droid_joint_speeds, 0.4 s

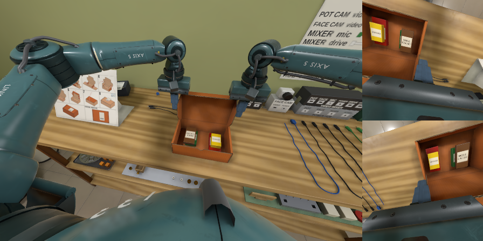R joints 105 29 -101 87 -77 88 -125, 504 -125 201, 0 -1 -100, -1 100 -1, 0. L joints 102 30 -96 88 -80 91 -122, 500 129 201, -1 1 -100, -2 100 1, 0. Torso joints 475. Base. Head 12 44. Camera 109 17 507, 70 15 -70, 21 -98 0

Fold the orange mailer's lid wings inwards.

[0.00, 0.09, 0.00, 0.03, -0.02, 0.01, -0.06, 1.00, 0.00, 0.09, 0.00, 0.02, -0.01, 0.01, -0.07, 1.00, 0.000, 0.000, 0.000, 0.000, 0.00, 0.00]
